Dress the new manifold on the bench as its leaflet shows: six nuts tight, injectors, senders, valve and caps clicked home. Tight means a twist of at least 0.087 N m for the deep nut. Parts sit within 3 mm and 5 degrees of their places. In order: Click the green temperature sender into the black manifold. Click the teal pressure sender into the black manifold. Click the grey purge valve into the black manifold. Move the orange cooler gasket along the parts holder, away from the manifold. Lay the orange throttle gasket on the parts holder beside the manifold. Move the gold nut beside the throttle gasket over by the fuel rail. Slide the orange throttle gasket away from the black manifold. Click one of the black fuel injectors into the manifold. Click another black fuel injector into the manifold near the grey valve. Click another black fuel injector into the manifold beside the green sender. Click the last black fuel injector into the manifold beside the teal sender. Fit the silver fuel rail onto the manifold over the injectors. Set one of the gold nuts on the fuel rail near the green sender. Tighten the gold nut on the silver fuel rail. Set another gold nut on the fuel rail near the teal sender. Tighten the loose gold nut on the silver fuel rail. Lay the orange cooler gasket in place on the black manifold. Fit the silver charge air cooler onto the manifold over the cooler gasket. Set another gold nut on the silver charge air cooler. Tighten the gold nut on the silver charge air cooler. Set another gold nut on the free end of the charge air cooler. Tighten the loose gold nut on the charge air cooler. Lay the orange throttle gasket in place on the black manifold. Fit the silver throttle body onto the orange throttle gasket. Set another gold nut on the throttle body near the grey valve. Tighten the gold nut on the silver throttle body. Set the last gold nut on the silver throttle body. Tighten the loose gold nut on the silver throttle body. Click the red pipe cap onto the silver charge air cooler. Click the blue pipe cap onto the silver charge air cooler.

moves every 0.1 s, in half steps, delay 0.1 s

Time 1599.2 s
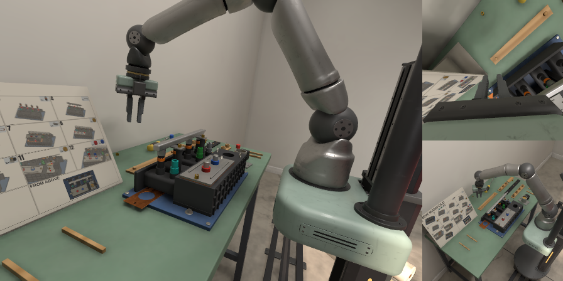C515 R442538412492600502584506554018e531443395

R435542594511422507500
R432550589511424505500
R436558582513428505500
R440568574513434507500
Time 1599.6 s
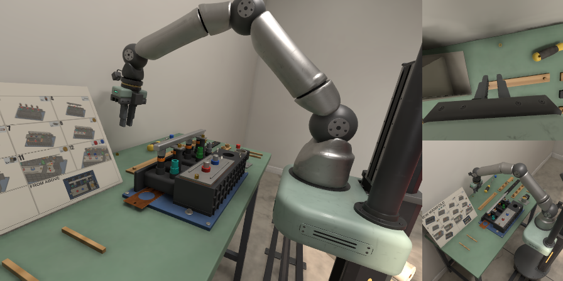C515 R428548432486599504541502591018e520454409

R447580561509456504500
R458588550503480503500
R477578528
R493556511
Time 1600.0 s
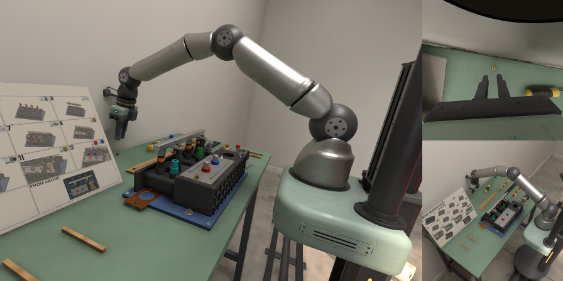C515 R418566445482598504514499599018e510471419

R498528500
hold
hold
hold
hold
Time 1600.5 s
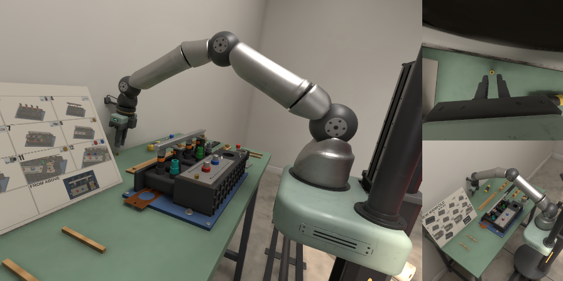C515 R417571445482598504514499599018e507476421

hold
R498512500500496502500
R496524499499492504500
R496532499500492502500
R494532499500494502500
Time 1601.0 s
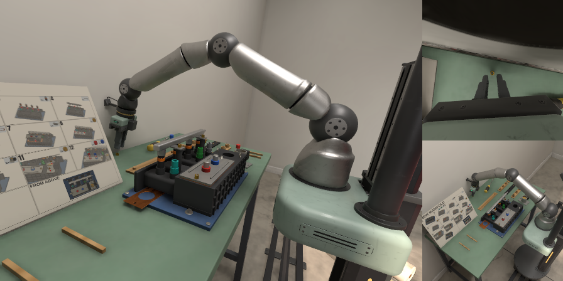C515 R417574445480598503512499599018e507477422

R494530501
R496524501
R498512500
R500504500
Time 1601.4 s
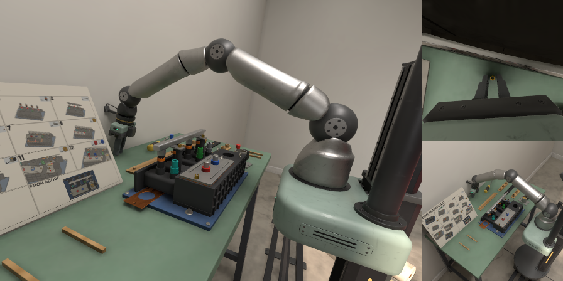C515 R416580445480598502509499600018e506481423

hold
R500500500500500500482
hold
hold
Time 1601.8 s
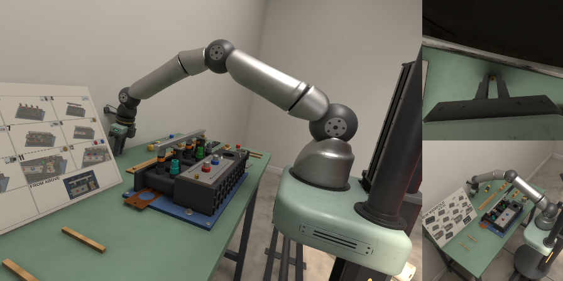C515 R416580445479598502509499600009e505481423

hold
hold
hold
R508474500
R517446496
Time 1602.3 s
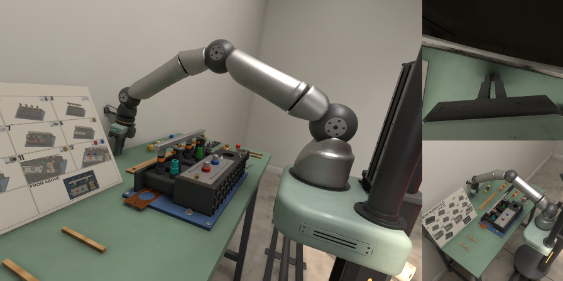C515 R416580445479598502509499600009e505481423

R538420486
R558412479500496498500
R574412474503478497500
R579426471506458493500
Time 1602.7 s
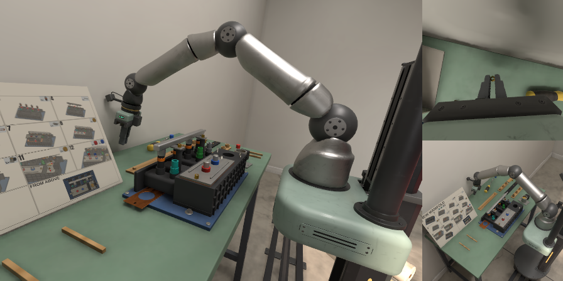C515 R424565443479598503508499600009e514466420

R577440469507438489500
R575450470509420486500
R572456472509412486500
R571460469507410487500
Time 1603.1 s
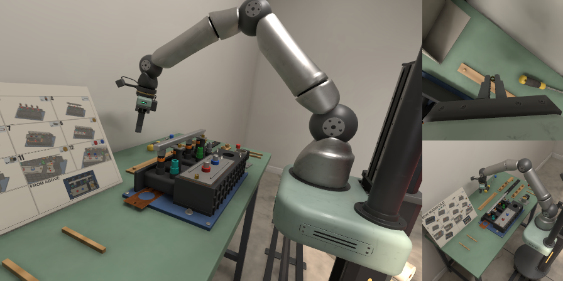C515 R440551436485599500464494593009e528451420

R571464469505410487500
R571468469503410488500
R571472467501410488500
R573474468498410489500
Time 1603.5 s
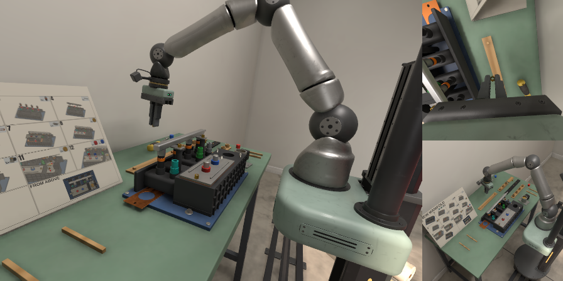C515 R456543429494600498413496549009e539443421

R575478468496410491500
R576482466494412490500
R578486465492412490500
R578490465490412491500
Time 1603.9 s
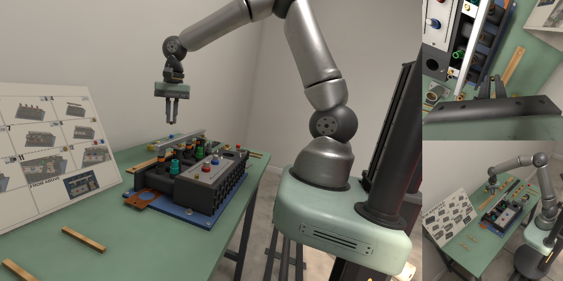C515 R473538422504600495401503483009e550437420

R582496464487412493500
R585504462487412493500
R591514462485420494500
R595526461485434494500
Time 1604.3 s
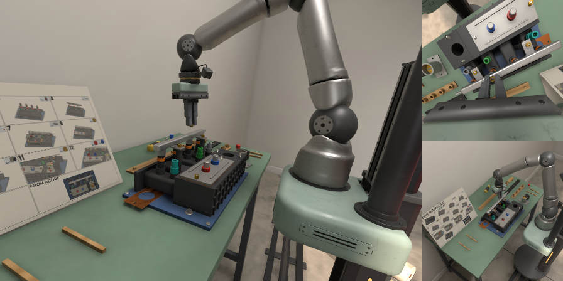C515 R491537414514599493434504425009e560432417

R593546464491458496500
R583560468496482499500
R558558479
R534548487
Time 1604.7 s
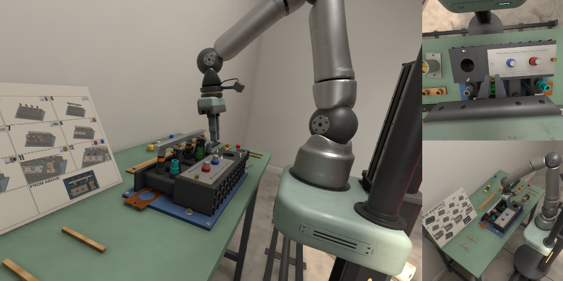C515 R511546406518598492462499407009e568429411

R512528494
R502508499
hold
hold
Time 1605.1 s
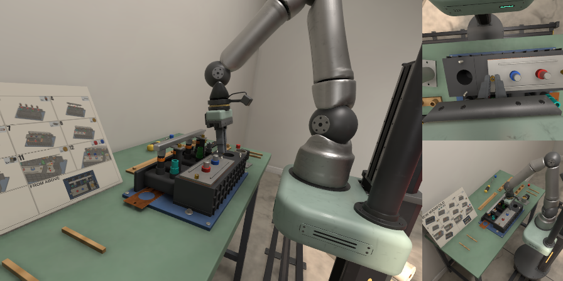C515 R515553404518598491462499407009e566429413

R500508502
R499516504
R497518503
R500514500
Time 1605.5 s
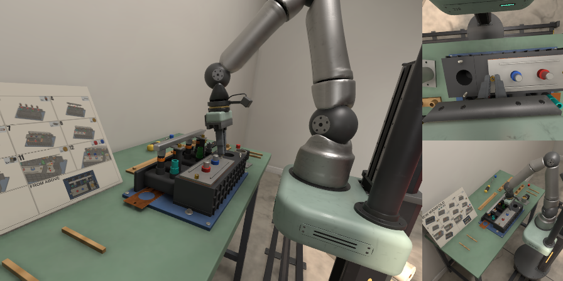C515 R515555405518598491462499407009e565430414

R500510498
hold
hold
R500496498
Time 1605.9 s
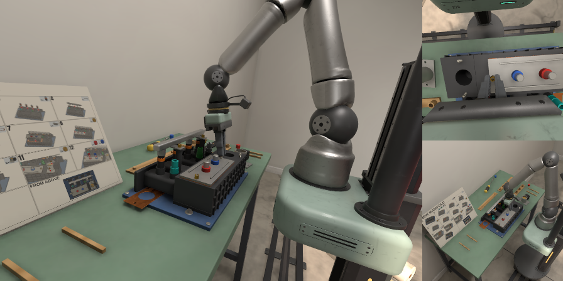C515 R515555405519598491462499408009e564430415

R500484498
R502482500
hold
hold
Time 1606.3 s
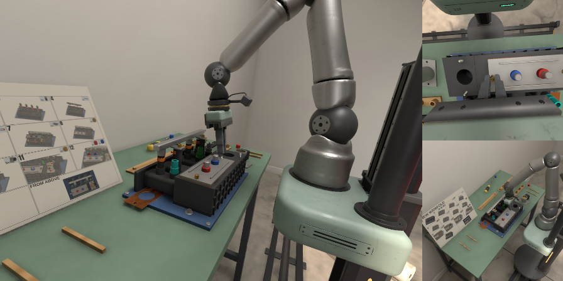C515 R515553405518598492462499407009e566429413

hold
R500504498503500505500
R500508498506500510500
R500510498506500510500
